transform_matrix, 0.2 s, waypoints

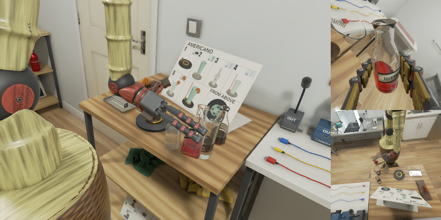R 392 -231 151, 13 -94 -31, -61 -32 72, 54. Base. Camera -89 -466 535, 70 51 -50, 61 -79 6
matrix: 0.781 -0.611 0.128 0.392 -0.098 -0.323 -0.941 -0.231 0.616 0.723 -0.312 0.151; gripper: 0.054
base: 0.000 0.000 0.000

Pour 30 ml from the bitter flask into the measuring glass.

matrix: 0.868 -0.479 0.132 0.400 -0.041 -0.333 -0.942 -0.243 0.495 0.812 -0.309 0.154; gripper: 0.045
